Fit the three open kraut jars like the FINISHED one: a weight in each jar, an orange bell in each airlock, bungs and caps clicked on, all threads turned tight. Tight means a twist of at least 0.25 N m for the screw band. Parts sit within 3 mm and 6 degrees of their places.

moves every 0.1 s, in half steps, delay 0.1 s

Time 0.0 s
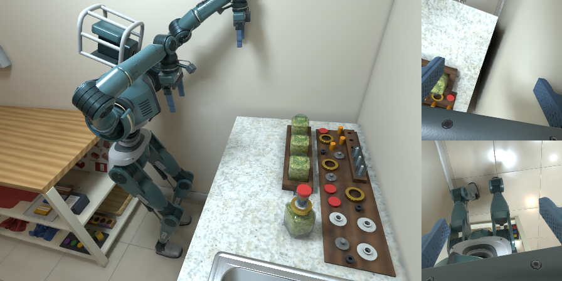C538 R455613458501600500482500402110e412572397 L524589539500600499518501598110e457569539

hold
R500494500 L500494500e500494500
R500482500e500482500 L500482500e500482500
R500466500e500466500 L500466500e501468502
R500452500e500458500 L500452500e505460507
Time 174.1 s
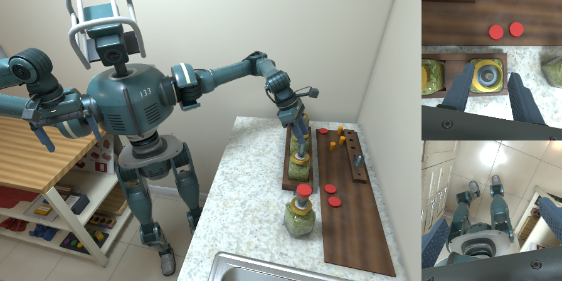C538 R397594380501600500404500471110e323555390 L564637419540589479452501412042e537602505

L556496507500494500500
L575526509500492500500
L584544512500492500500
L588554514500492500500e508508490
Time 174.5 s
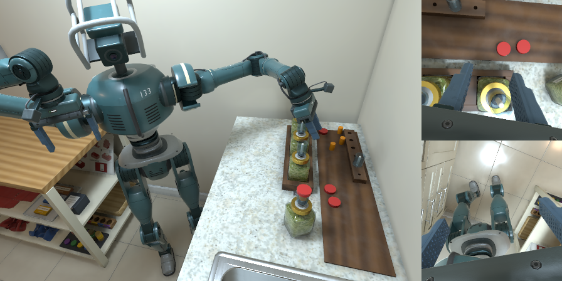C538 R397594380501600500404500471110e323555390 L577638421541589481457501410046e538602504

L590556513500490500500
L588554511499490498500
L588556511499490498500
L590556513499490498500
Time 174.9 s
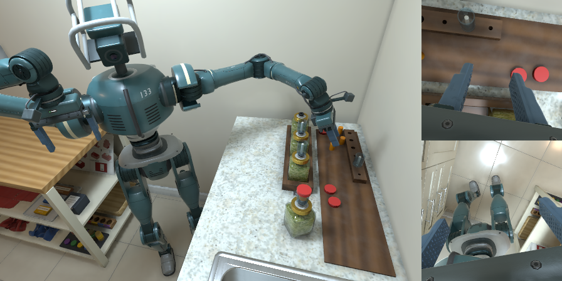C538 R397594380501600500404500471110e323555390 L596650424541590484463500407046e539603500

L588556514502492499500
L587552512502492499500
L580550510499492498500
L565540509499492498500
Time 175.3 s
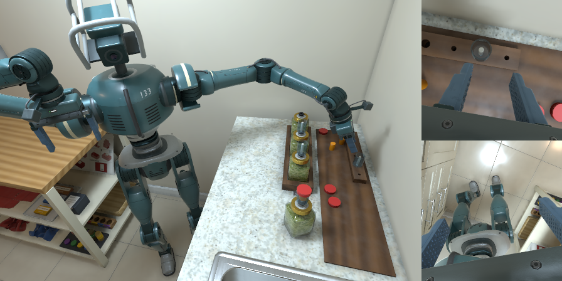C538 R397594380501600499404500471110e323555390 L615661426542590487469501405046e542604491

L546528507
L525514504
hold
L500500500
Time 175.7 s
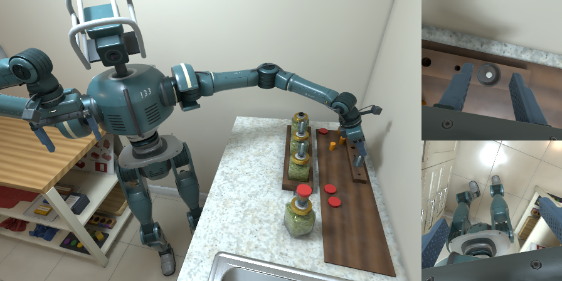C538 R397594380501600500404500471110e323555390 L623666427543589487472500404046e544607484

hold
L500504500500498500496
L500518500
L499532498
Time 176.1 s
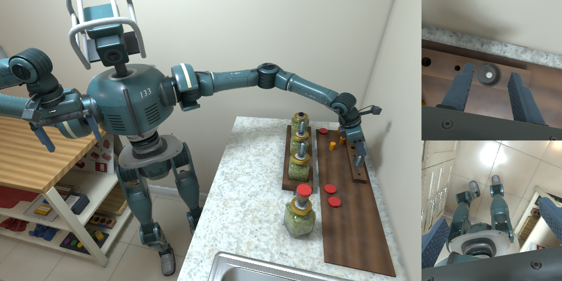C538 R397594380501600500404500471110e323555390 L623667427543589488472500404043e544607484

L500540500
L500540500
L500534500
L500524500
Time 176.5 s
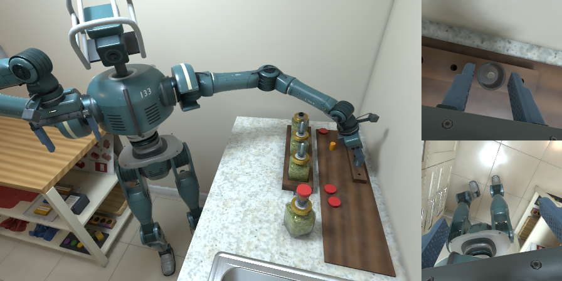C538 R397594380501600500404500471110e323555390 L623675427543589488472500404042e544608482

L500512500
hold
hold
L499500498500500500480
hold
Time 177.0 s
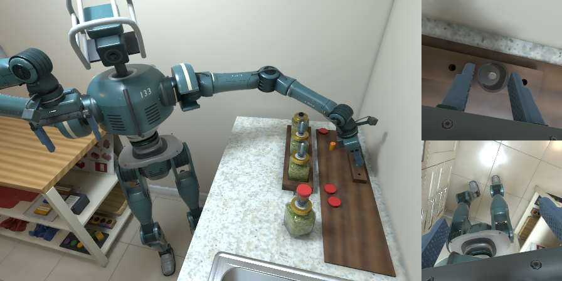C538 R397594380501600500404500471110e323555390 L623678428543589488473500404042e544609481

hold
L500500500
hold
hold
L500470500
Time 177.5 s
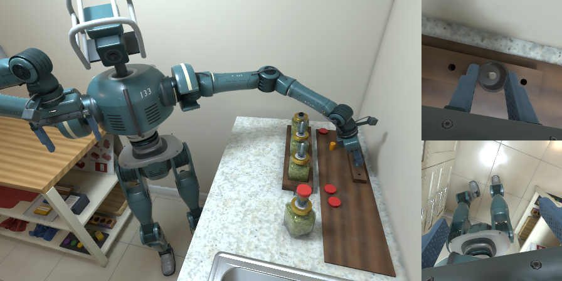C538 R397594380501600500404500471110e323555390 L623678427543589488473500404033e544609481

L500440503
L492430513500496500500
L479438529500490500500
L463446552500484500500
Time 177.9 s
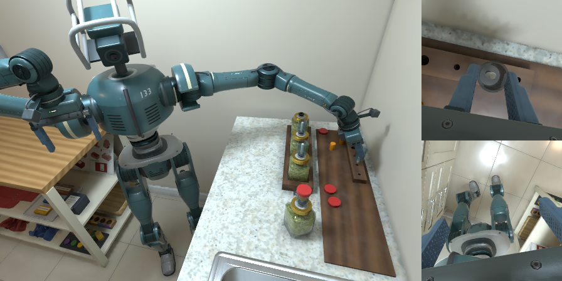C538 R397594380501600500404500471110e323555390 L623670428543589488473500404033e543607485

L450452572500478500500
L442456582500474500500e471484588
L439456584500472500500e466490585
L439456584501472502500e462494578
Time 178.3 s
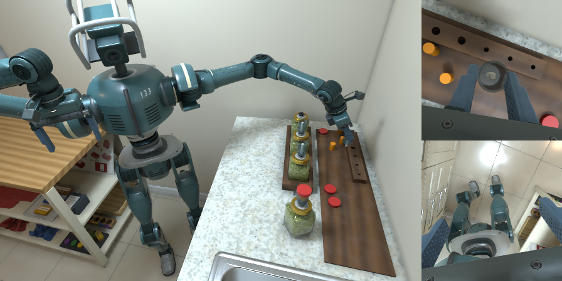C538 R397594381500600500404500471110e323555390 L612657442546589495488501401033e539602502

L439456584500472503500
L439456584501472502500
L439456584501472502500
L439456584501472502500
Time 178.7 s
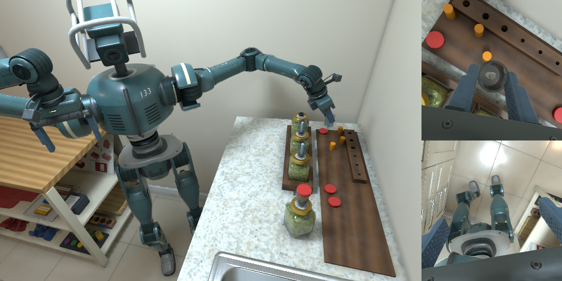C538 R397594380500600500404500471110e323555390 L601648458546589503506500400033e530600518

L439458584501472502500e450496554
L443466576501474502500
L451480566500478503500
L466502546500484503500
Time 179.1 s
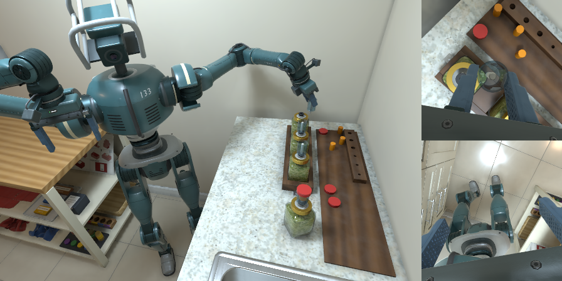C538 R397594380501600500404500471110e323555390 L588639475544589513526501403033e519599530

L481520525
L492520510500496500500
L498508504
hold
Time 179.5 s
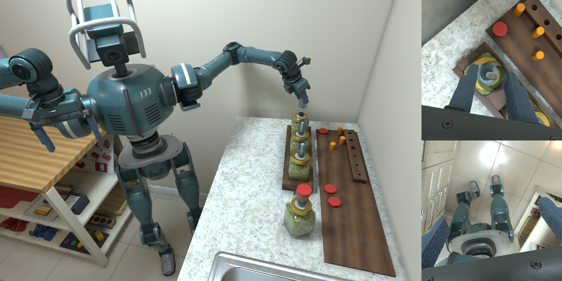C538 R397594380501600500404500471110e323555390 L582640484542589517536501407033e514599534

hold
L500510500
L500522500
L500520500
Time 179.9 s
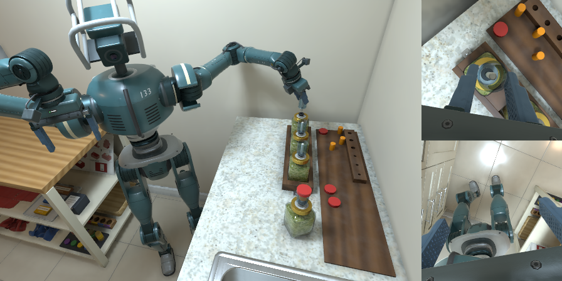C538 R397594380501600500404500471110e323555390 L581641484542589517536501407033e513599534

L501512502
hold
L504502502
L501500502
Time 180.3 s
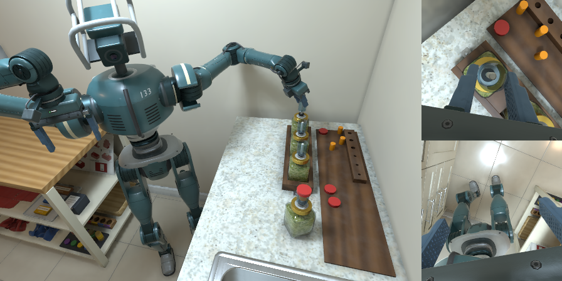C538 R397594380501600500404500471110e323555390 L582644484542589517536501407033e513599534

L497500502
L496500501502500499500
L496500498
L499500496
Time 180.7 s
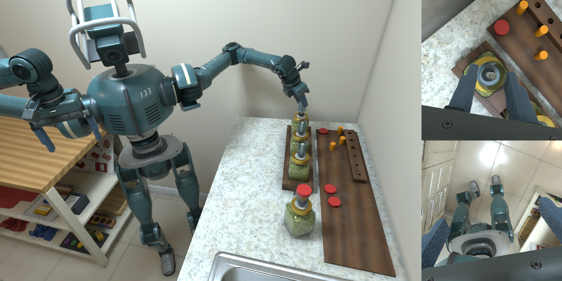C538 R397594380501600500404500471110e323555390 L581644484542589517536501407033e513599535

L504500495e508506494
L504500499
L504502502
L501506502
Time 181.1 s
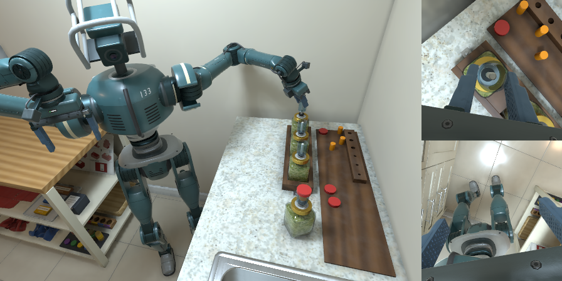C538 R397594381501600499404500471110e323555390 L582644484542589518536502407033e514599534

L498512501
L498516501
L500516500
L500514500
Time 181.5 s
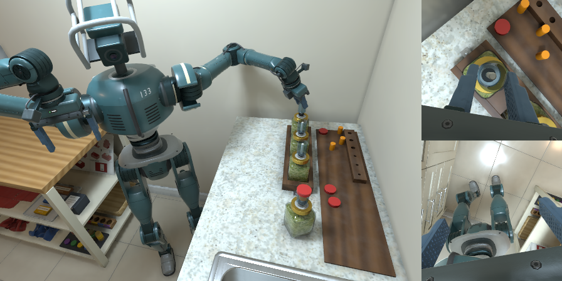C538 R397594380501600500404500471110e323555390 L582645484542589518536502407033e513599534

L500510500
hold
hold
L500502500500500500510
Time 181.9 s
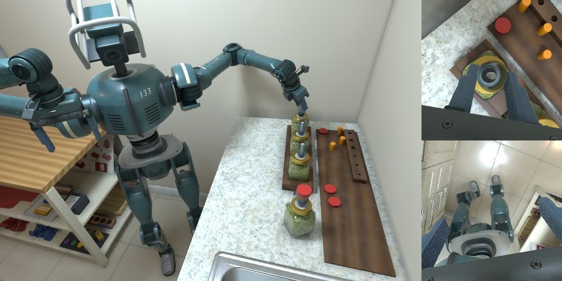C538 R397594380501600500404500471110e323555390 L582648484542589518536502407033e513599534

L500502500500500500509
hold
hold
hold
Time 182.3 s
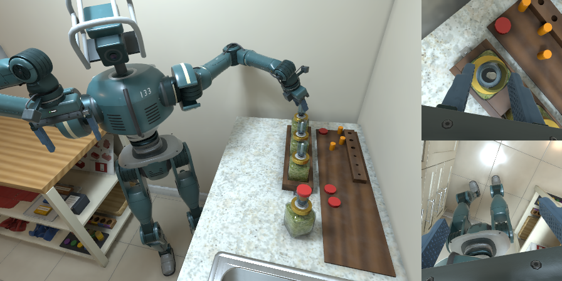C538 R397594380501600500404500471110e323555390 L582648484542589518536502407042e513600534

hold
L500472500
L502446499500500500492
L507438500500502500500e505498497
L520448501500506500500e510504493
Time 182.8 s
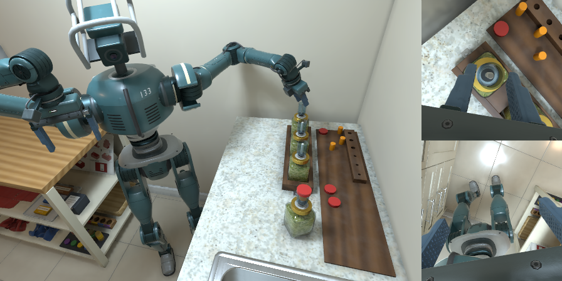C538 R397594380501600500404500471110e323555390 L582641484543589518535502407034e513599534

L540474501502512499500
L561500504502518496500
L578524504501522494500
L588536504501526494500
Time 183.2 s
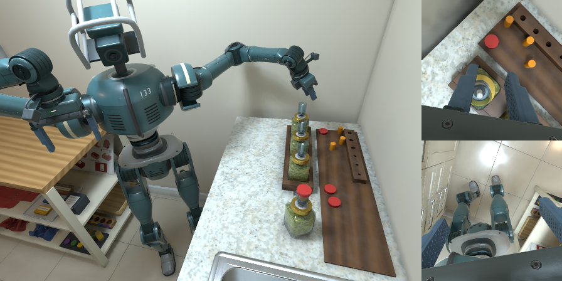C538 R397594380501600499404500471110e323555390 L592637484545588513526502403034e516599532

L594542502501528494500e527514476
L596542504500528493500e531516471
L594542502500528493500e531516468
L591544505500528493500e535518463
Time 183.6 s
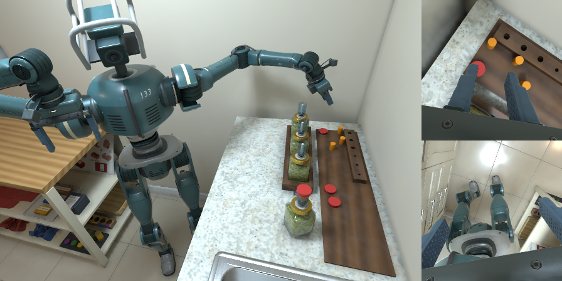C538 R397594380501600500404500471110e323555390 L609645485549587505508501400034e522601527

L584554502500526493500e534518462
Re499500498 L573568503500522493500e533520457
L554578501499516496500
L537582501499510496500
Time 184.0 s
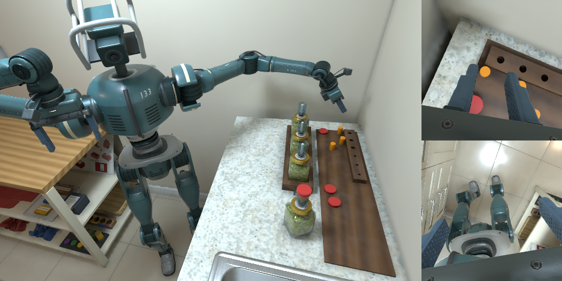C538 R397594380501600499404500471110e323555390 L627656485553585495490500401034e529605518

L520570501
L507552500499502498500
L500528500
hold
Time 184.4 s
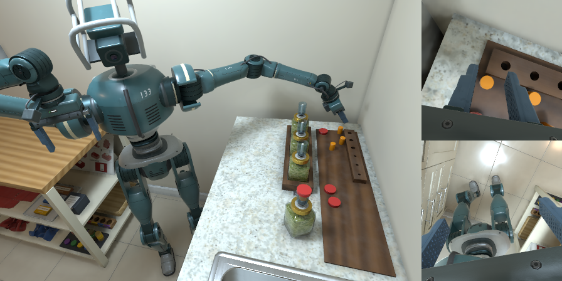C538 R397594380501600500404500471110e323555390 L632672486554584492485500401034e533607512

hold
hold
L500524500500500500495
L500548500
L500550500
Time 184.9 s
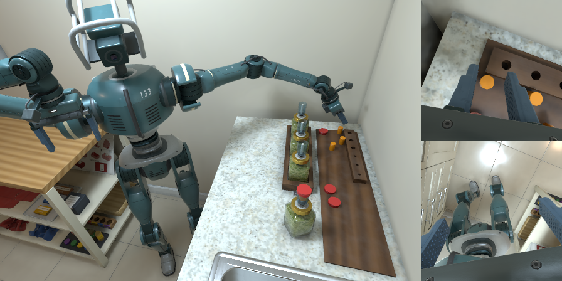C538 R396594380501600500404500471110e323555390 L632674486554584492485500401029e534607512

L500538500
L500520500
hold
hold
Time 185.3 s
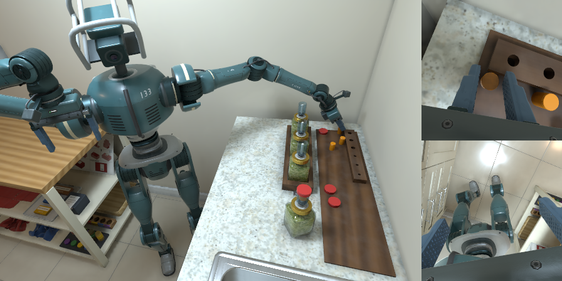C538 R397594380501600500404500471110e323555390 L632682486554584492485500401029e535608509

L500500500501500502481
hold
hold
hold
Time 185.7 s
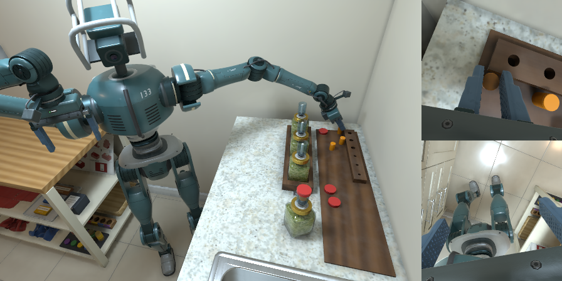C538 R397594380501600500404500471110e323555390 L632682486553584492485500401020e535608508

hold
hold
L499472498e490500514
L495442496e487496526
L484422491e481492535
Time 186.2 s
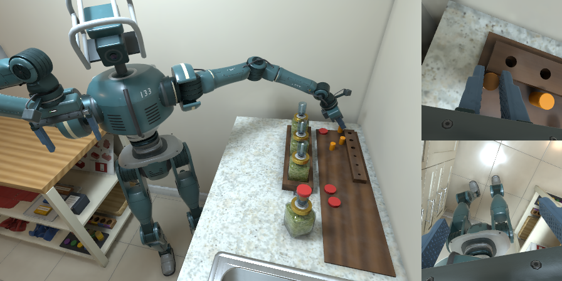C538 R397594380501600500404500471110e323555390 L632678485554584492485500401020e535609509

L474414487
L460414477
L447422469500502500500
L435434460
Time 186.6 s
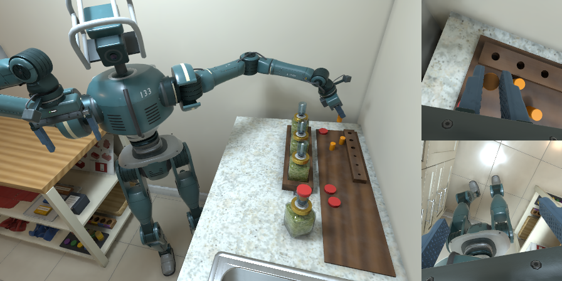C538 R397594380500600500404500471110e323555390 L627662482554584492485500401020e530606518

L427444456500502500500
L424452453e476496529
L424454453
L424454453500502503500
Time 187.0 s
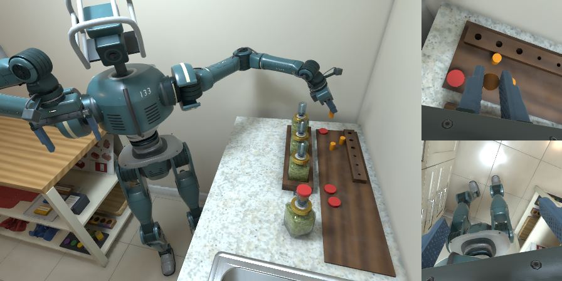C538 R397594380500600499404500471110e323555390 L610648472554584492484501401020e524603525

L421456453
L422454452500502503500
L422454452
L422454452500502503500e502500499
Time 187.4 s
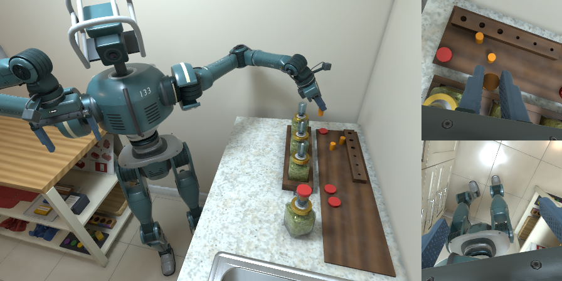C538 R397594380500600500404500471110e323554389 L594637463554584491483501402020e521601528

L424458453e509506491
L430468456
L442484462500502500500
L458506475
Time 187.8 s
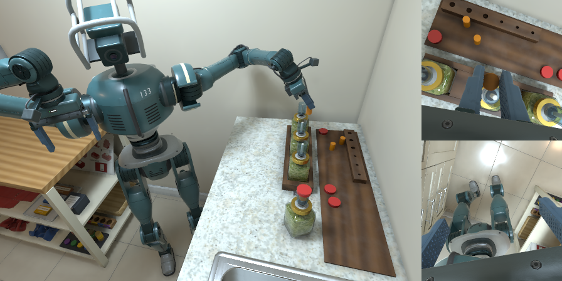C538 R397594380501600500404500471110e323555390 L579629454554584491482501402020e522601527

L475520486
L490518492500502503500
hold
hold
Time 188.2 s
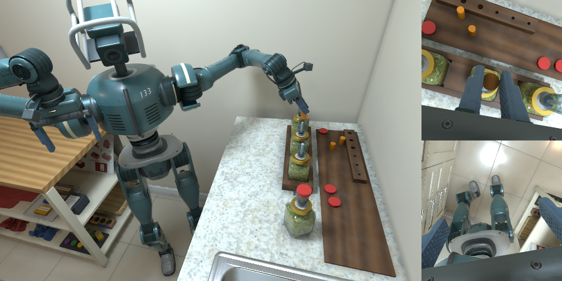C538 R397594380501600500404500471110e323555390 L574632451554584491481501402020e522600526

hold
L500514500
L498526501
L498532501
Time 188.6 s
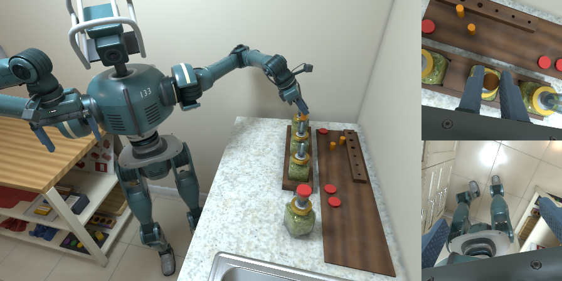C538 R397594380501600500404500471110e323555390 L574634451553584491481501402020e522600527

L500534500
L500532500
L499528498
L500516500
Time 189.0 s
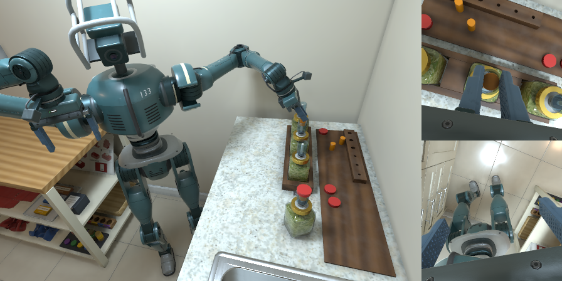C538 R397594380501600500404500471110e323555390 L574641451553584491481501402020e521600527

hold
hold
hold
L500500500500500500510
L499500498500500500507
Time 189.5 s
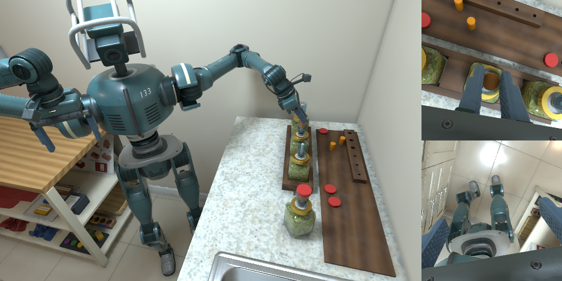C538 R397594380501600500404500471110e323555390 L574642451553584491481501402020e521599528

hold
L500500500
hold
hold
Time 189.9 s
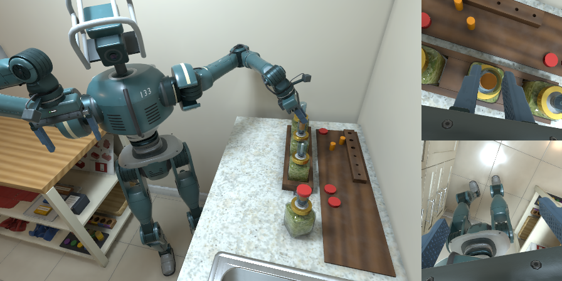C538 R397594380501600500404500471110e323555390 L574642451553584491481501402027e521599528

L503478500
L507458500501500502507e507506495
L519462503501498504500
L533484506501498509500
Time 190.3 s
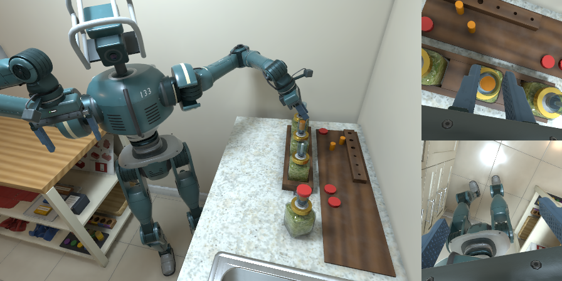C538 R397594380501600500404500471110e323555390 L575636451552585491481501402033e522600527

L552512512502498513500
L568534513504498517500
L577546517504498519500
L579550515504498519500
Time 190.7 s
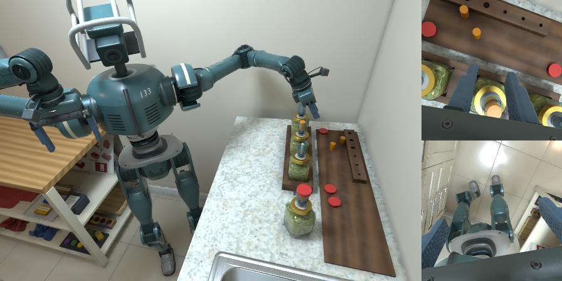C538 R397594381501600499404500471110e323555390 L587640454543590493482501402034e525600523

L577552517504498519500e536512453
L575554516504498519500
L568562513503498518500
L557574511502498513500
